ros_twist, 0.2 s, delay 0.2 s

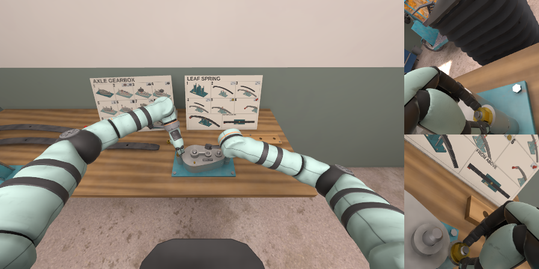R 489 -118 86, 0 0 -100, 93 -37 0, 5, tips 5 26 103, 13 50 105, 6 37 53. L 486 101 86, 0 -1 -100, 83 56 0, 8, tips 11 -24 105, 15 -51 106, 6 -38 53. Base. Head 0 41. Camera 124 -1 588, 69 0 -73, 0 -100 0

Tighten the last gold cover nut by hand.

right_twist: {linear: {x: -0.001, y: 0.003, z: 0.002}, angular: {x: -0.01, y: 0.01, z: 2.21}}
right_gripper: {position: 0.013}
right_thumb: {thumb_x: 0.018, thumb_y: -0.019, thumb_z: 0.005}
right_index: {index_x: -0.001, index_y: 0.028, index_z: 0.001}
right_middle: {middle_x: 0.000, middle_y: 0.005, middle_z: 0.015}
left_twist: {linear: {x: 0.002, y: 0.004, z: 0.003}, angular: {x: 0.01, y: 0.02, z: 2.15}}
left_gripper: {position: 0.015}
left_thumb: {thumb_x: 0.009, thumb_y: 0.016, thumb_z: 0.000}
left_index: {index_x: -0.003, index_y: -0.027, index_z: 0.000}
left_middle: {middle_x: 0.000, middle_y: 0.005, middle_z: 0.016}
cmd_vel: {linear: {x: 0.000, y: 0.000}, angular: {z: 0.00}}
head: {pan: 0.00, tilt: 0.00}
